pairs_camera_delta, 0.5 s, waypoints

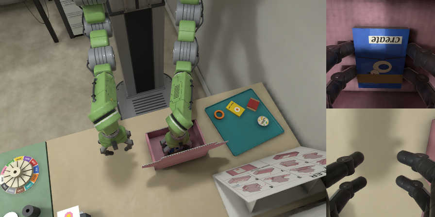R -172 144 954, -1 48 88, 96 -25 15, 40, tips 19 -28 147, 18 28 147, -18 28 147, -18 -27 146. L 55 166 1080, 0 48 88, 95 -26 15, 61, tips 19 38 147, 18 -39 147, -18 -38 147, -18 38 147. Base. Camera 1826, 1 -48 -88

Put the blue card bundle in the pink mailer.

R: position x=+0 y=+0 z=+0 rotation rx=+0.0 ry=+0.0 rz=+0.0 grip=-1 thumb thumb_x=+0 thumb_y=+0 thumb_z=+0 index index_x=+0 index_y=+0 index_z=+0 middle middle_x=+0 middle_y=+0 middle_z=+0 ring ring_x=+0 ring_y=-1 ring_z=+0 | L: position x=+24 y=-47 z=-66 grip=+15 thumb thumb_x=+0 thumb_y=+9 thumb_z=+0 index index_x=+0 index_y=-7 index_z=+0 middle middle_x=+0 middle_y=-9 middle_z=+0 ring ring_x=+0 ring_y=+9 ring_z=+0 | base forward=+0 left=+0 turn_left=+0.0
